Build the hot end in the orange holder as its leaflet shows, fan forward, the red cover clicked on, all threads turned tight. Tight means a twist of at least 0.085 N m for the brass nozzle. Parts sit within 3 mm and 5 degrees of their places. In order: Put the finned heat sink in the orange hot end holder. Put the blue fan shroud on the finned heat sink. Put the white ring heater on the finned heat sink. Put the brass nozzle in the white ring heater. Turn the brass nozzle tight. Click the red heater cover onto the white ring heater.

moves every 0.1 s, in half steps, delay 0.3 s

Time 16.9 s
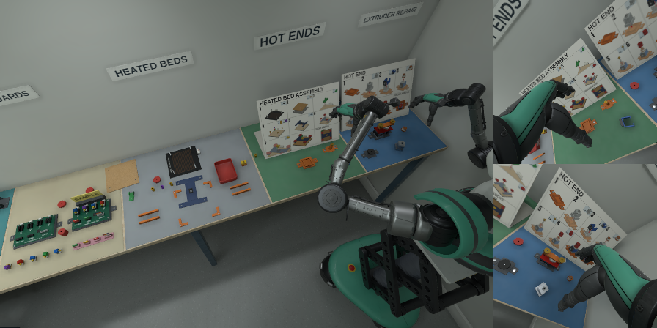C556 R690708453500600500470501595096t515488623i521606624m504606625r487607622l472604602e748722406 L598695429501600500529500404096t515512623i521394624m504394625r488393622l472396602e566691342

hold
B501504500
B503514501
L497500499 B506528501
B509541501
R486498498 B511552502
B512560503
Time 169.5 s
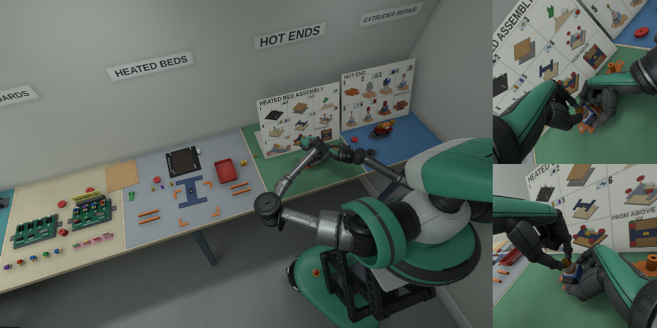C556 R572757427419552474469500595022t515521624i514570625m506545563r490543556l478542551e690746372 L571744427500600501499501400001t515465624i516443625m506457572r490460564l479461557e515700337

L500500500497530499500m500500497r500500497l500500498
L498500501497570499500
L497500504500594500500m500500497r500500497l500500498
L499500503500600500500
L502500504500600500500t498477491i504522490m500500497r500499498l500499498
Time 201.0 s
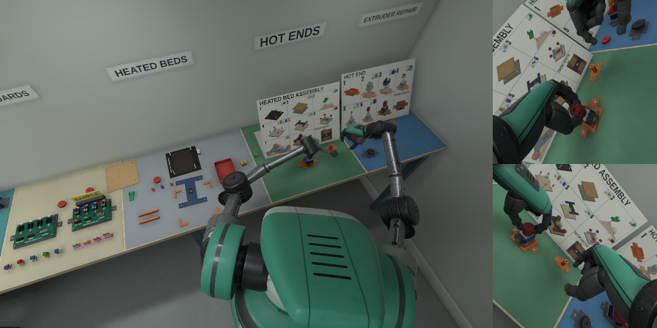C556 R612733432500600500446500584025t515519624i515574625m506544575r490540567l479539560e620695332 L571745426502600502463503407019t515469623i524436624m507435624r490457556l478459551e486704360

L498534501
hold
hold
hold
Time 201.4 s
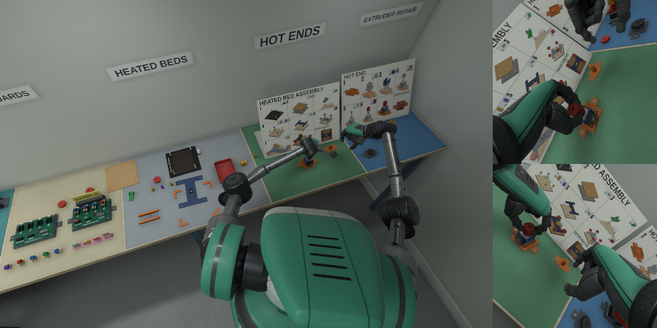C556 R612733432500600500446500584025t515519624i515574625m506544575r490540567l479539560e620695332 L571746426502600503462503407019t515469623i524437624m507434624r490457556l478459551e486705360

L496522500
L496514500
L497506499
L498500501
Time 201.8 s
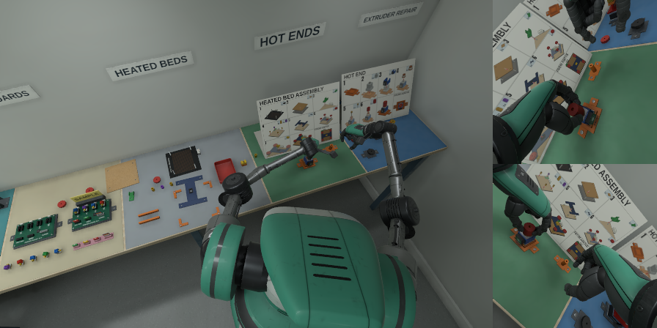C556 R612733432500600500446500584025t515519624i515574625m506544575r490540567l479539560e620695332 L571746426502600503462503407019t515469623i524437624m507434624r490457556l478459551e487705360

L498496501
L497494499
hold
hold
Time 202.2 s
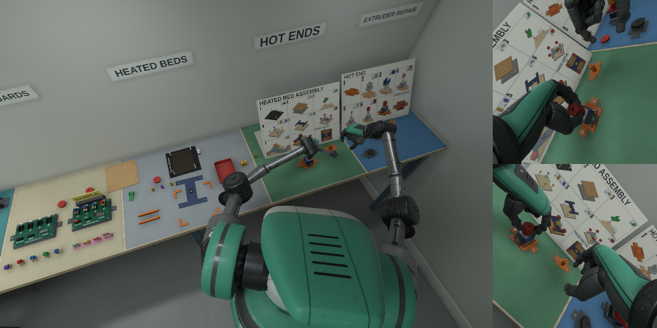C556 R612734433500600500446500584025t515519624i515574625m506544575r490540567l479539560e620695332 L571746426501600502462502407019t515469623i524437624m507434624r490457556l478459551e486704360

hold
L500496500
L500492500
L500486500
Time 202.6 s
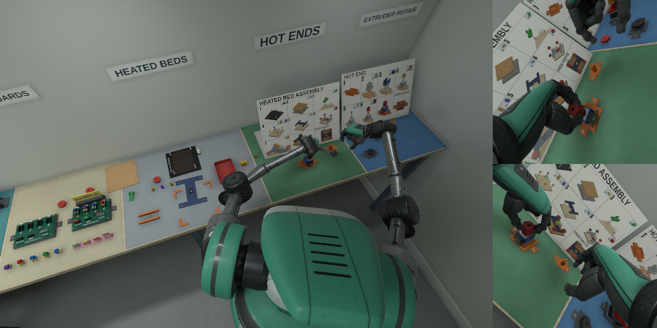C556 R612733433500600500446500584025t515519624i515574625m506544575r490540567l479539560e620695332 L571745426501600502463502407019t515469623i524436624m507434624r490457556l478459551e486704360

L500482500
L500482500
L500488500
L499494498
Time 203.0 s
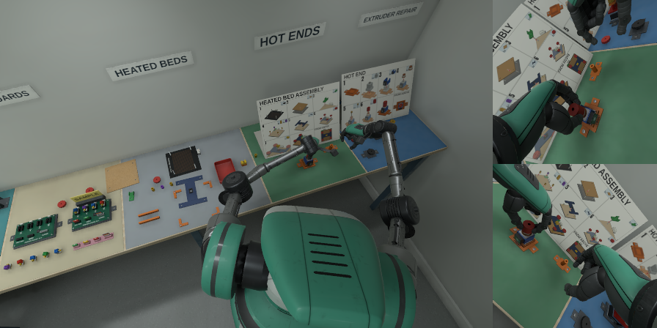C556 R612734433500600500446500584025t515519624i515574625m506544575r490540567l479539560e620695332 L571743426501600501463502407019t515469623i524436624m507434624r490457556l478459551e486703361

hold
hold
L500500500
hold
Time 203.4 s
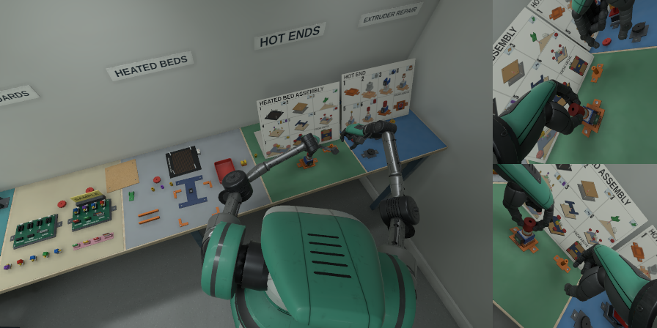C556 R612734433500600500446500584025t515519624i515574625m506544575r490540567l479539560e620695332 L571741426501600502462502407019t515469623i524436624m507434624r490457556l478459551e486703361

L502502499501500497500e495496503
L501504497503500496500
L501506497504500498500
L500506500t504466484m499519492
L500508500
L500508500
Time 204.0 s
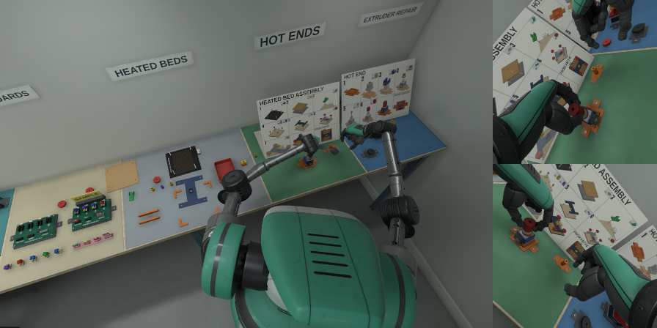C556 R612734433500600500446500584025t515519624i515574625m506544575r490540567l479539560e620696332 L571742426502600502463503407019t515469623i524436624m507434624r490457556l478459551e485702361

hold
hold
hold
L500504500
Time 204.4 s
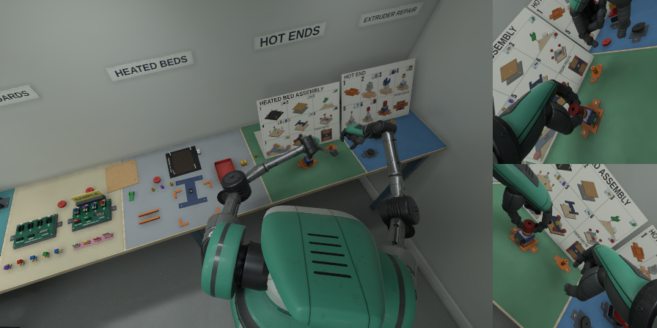C556 R612734433500600500446500584025t515519624i515574625m506544575r490540567l479539560e620695332 L571743426502600503463504407019t515469623i524436624m507434624r490457556l478459551e485703361

L500508500
L499512498499500498500
L499512498
L499512498
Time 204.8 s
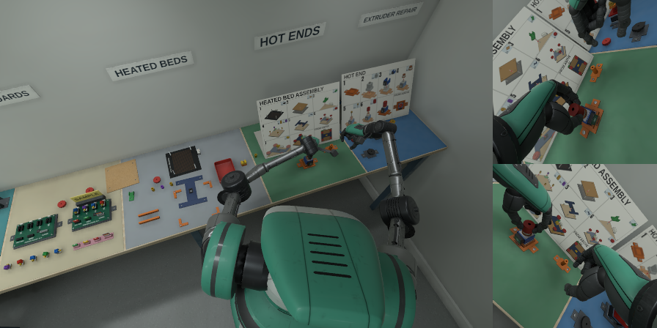C556 R612734433500600500446500584025t515519624i515574625m506544575r490540567l479539560e620695332 L571744426502600503463504407019t515469623i524436624m507434624r490457556l478459551e485703361

L500512500
L500516500
L499520498
L499524498
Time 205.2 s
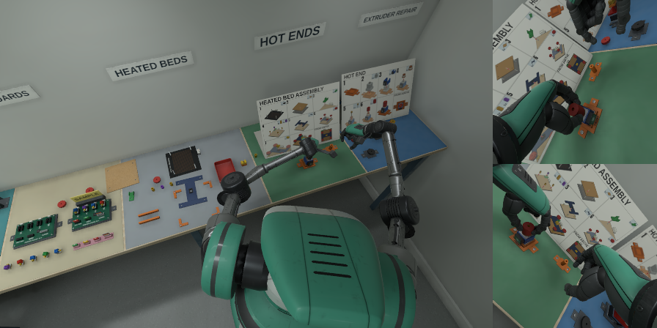C556 R612733433500600500446500584025t515519624i515574625m506544575r490540567l479539560e620695332 L571746426503600503463504407019t515469623i524437624m507434624r490457556l478459551e485705360

L500528500
L500532500
L499536498
L497538499
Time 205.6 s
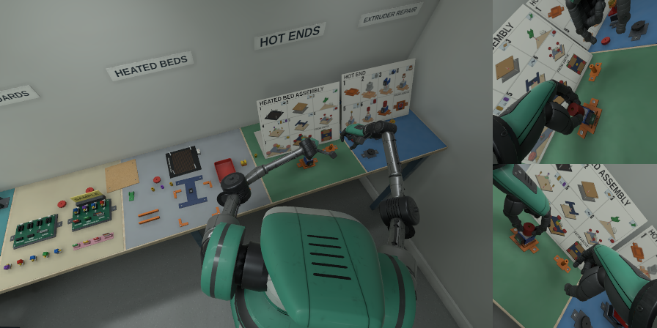C556 R612733432500600500446500584025t515519624i515574625m506544575r490540567l479539560e620695332 L571746426504600504463505407019t515469623i524437624m507434624r490457556l478459551e485705360

L499536498
hold
L497534499
hold
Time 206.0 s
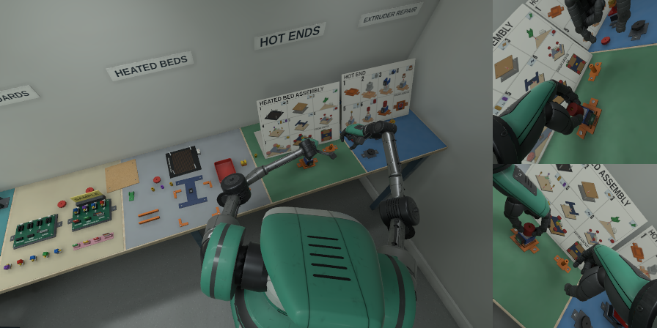C556 R612733432500600500446500584025t515519624i515574625m506544575r490540567l479539560e620696332 L571747426504600504463506407019t515469623i524437624m507434624r490457556l478459551e485706360

hold
L497528499
L497522499
L498514501
L499506498
L499500498
L499498498
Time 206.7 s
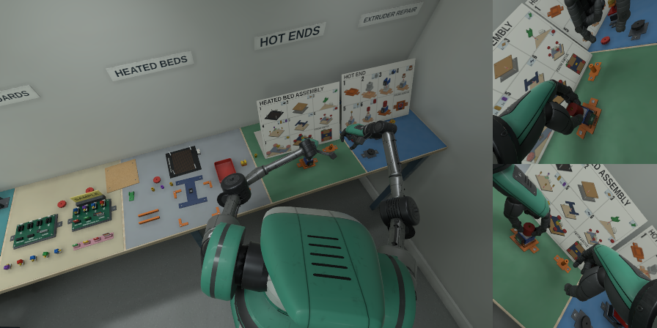C556 R612733432500600500446500584025t515519624i515574625m506544575r490540567l479539560e620696332 L571747426504600504463505407019t515469623i524437624m507434624r490457556l478459551e485705360

L499496498500500500500
L499494498
hold
L500496500
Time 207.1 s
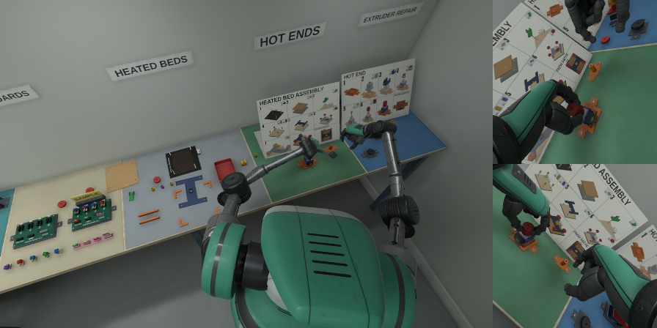C556 R612734433500600500446500584025t515519624i515574625m506544575r490540567l479539560e620696332 L571747426503600503463504407019t515469623i524437624m507434625r490457556l478459551e485705360

hold
hold
hold
hold
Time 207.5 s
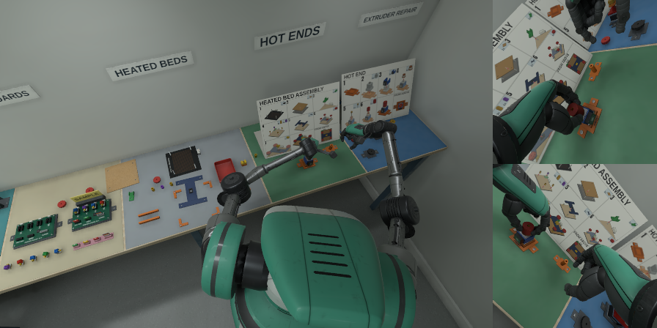C556 R612733433500600500446500584025t515519624i515574625m506544575r490540567l479539560e620695332 L571746426503600503463504407019t515469623i524437624m507434625r490457556l478459551e485705360

hold
L499498498
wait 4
L500500500
L500502500
L499504498t503473489i498512496m499514494
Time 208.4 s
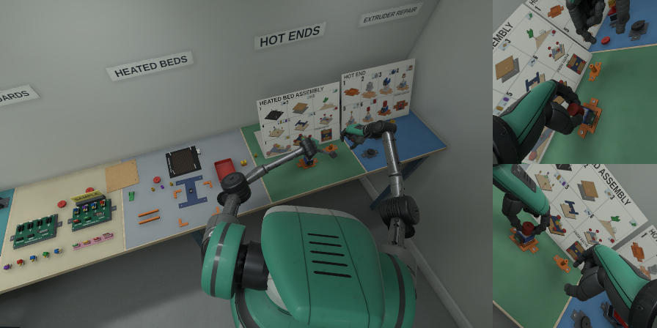C556 R612734433500600500446500584025t515519624i515574625m506544575r490540567l479539560e620695332 L571746426503600503463504407019t515469623i524437624m507434625r490457556l478459551e485705360

L499502498t501490497i499504499m499505498
Lt500501500i500499500m500499500
Lt500501500i500499500
Lt500502500i500498500m501499500
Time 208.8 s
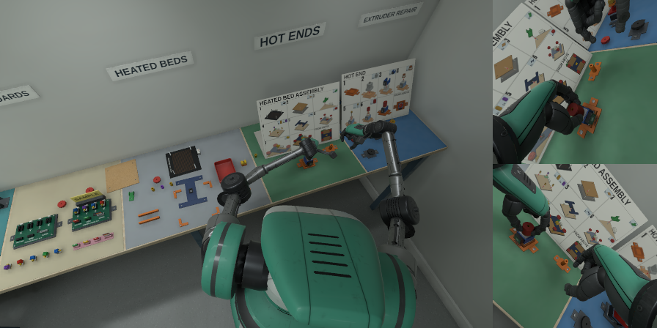C556 R612734433500600500446500584025t515519624i515574625m506544575r490540567l479539560e620695332 L571747426504600503463504407020t515469623i524436624m507433625r490457556l478459551e485705360

Lt500502500i500498500m500498500
Lt500507500i500494500m500495500r500501501l500501501
Li500493501m500494500r500500503l501502503
Lt500505501i500495501m500496500r500502506l501502505
Li500499501m499500500r500501503l501501503
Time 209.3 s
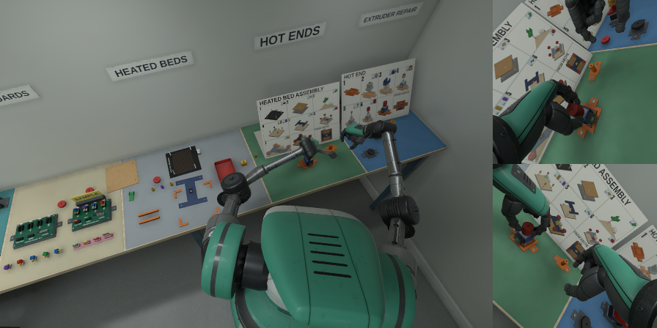C556 R612734433500600500446500584025t515519624i515574625m506544575r490540567l479539560e620695332 L571747425503600503463504407028t515474623i524432624m507430625r490457556l478459551e485705360

L500498500r500503504l500500502
L500490500r500502504l500500502
L500480500
L498464496i500499500
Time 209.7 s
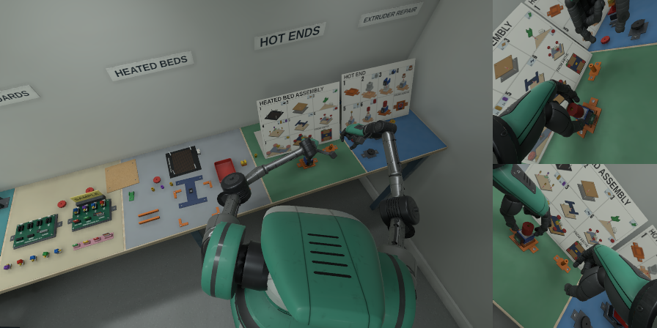C556 R612734433500600500446500584025t515519624i515574625m506544575r490540567l479539560e620695332 L571747425503600503463504407037t515479624i524428625m506426625r490459561l479461555e485705360

L494452492t500503500i500497500m500498500r500499502l501500502
L486440480t500507500i500492500m500493500
L476436465499500503500e464480509
L461438446497500504500l500500501e450482507
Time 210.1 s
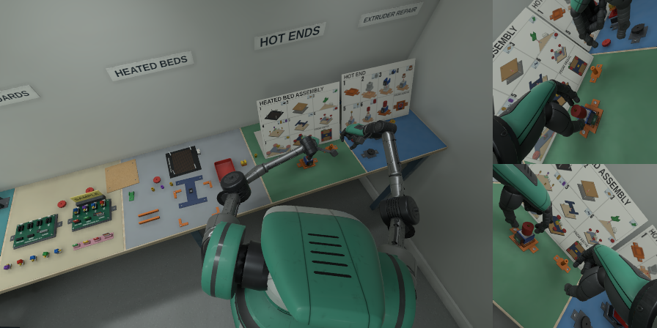C556 R612734433500600500446500584025t515519624i515574625m506544575r490540567l479539560e620695332 L571742425504600503463504407036t515479624i524428626m506427625r490461565l478461557e485704361

L451444431496500505500e441490503
L449450425e442494500
L451458431495500503500
L462468447
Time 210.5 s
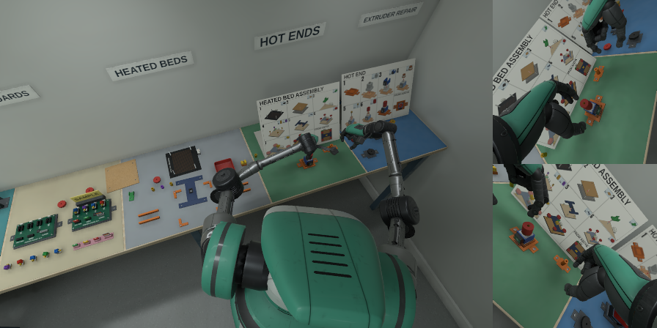C556 R612734433500600500446500584025t515519624i515574625m506544575r490540567l479539560e620695332 L564728415502600502463503407050t515485624i524421626m506420625r490460566l479461559e475700362

L475478463497500504500
L488490481
hold
hold
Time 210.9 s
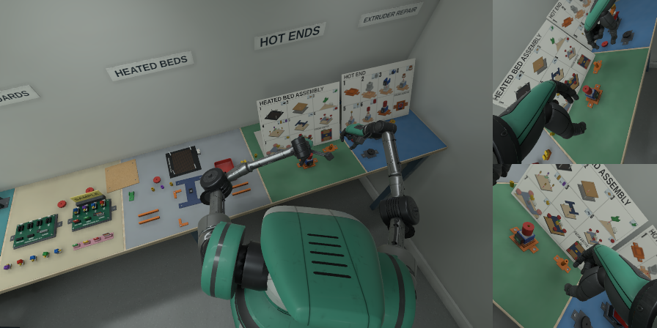C556 R612734433500600500446500584025t515519624i515574625m506544575r490540567l479539560e620695332 L556721403501600501463501407050t515485624i524421626m506420625r490460566l479461559e466700362

hold
L499498498
hold
hold
L500500500
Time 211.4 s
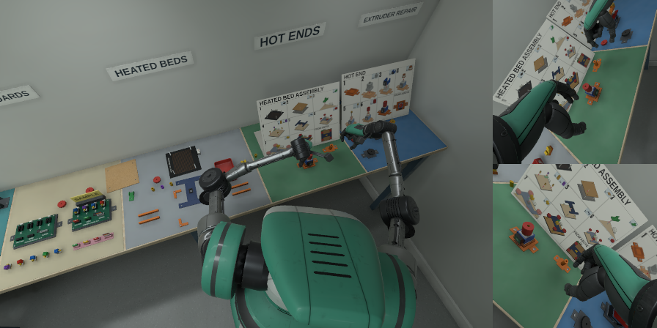C556 R612734433500600500446500584025t515519624i515574625m506544575r490540567l479539560e620695332 L555721403500600500463500407050t515485624i524421626m506420625r490460566l479461559e466700362

hold
hold
hold
hold
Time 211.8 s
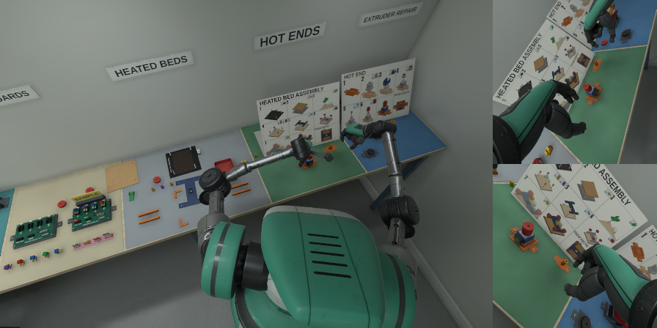C556 R612734433500600500446500584025t515519624i515574625m506544575r490540567l479539560e620695332 L555721403500600500463500407050t515485624i524421626m506420625r490460566l479461559e466700362

hold
hold
hold
hold
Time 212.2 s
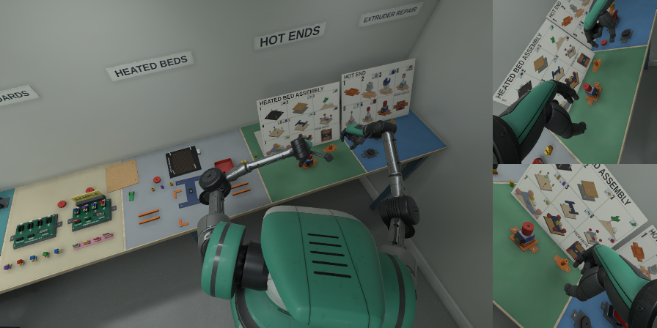C556 R612734433500600500446500584025t515519624i515574625m506544575r490540567l479539560e620695332 L555721403500600500463500407050t515485624i524421626m506420625r490460566l479461559e466700362

done
